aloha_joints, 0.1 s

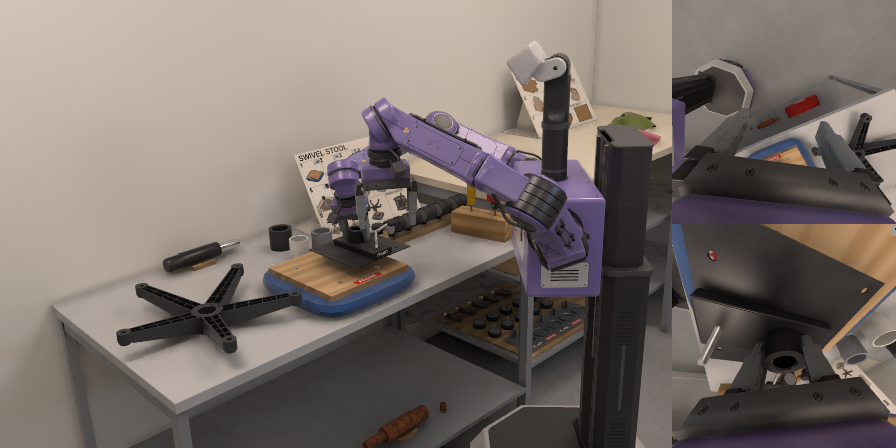R joints 121 12 55 72 77 119 -71, 556 -141 842, -9 -36 -93, 97 -23 0, 49. L joints 159 53 50 88 3 -144 4, 441 344 1057, 0 0 -100, 98 17 0, 94. Torso joints 540. Base. Camera 353 1843 1600, 12 -93 -34, -99 -11 -6
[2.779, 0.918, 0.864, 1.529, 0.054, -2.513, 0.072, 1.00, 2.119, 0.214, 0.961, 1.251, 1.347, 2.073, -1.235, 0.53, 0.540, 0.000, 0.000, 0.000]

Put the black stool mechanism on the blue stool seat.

[2.784, 0.921, 0.863, 1.533, 0.056, -2.514, 0.075, 1.00, 1.991, 0.018, 0.927, 0.909, 1.345, 2.095, -1.366, 0.41, 0.540, 0.000, 0.000, 0.000]
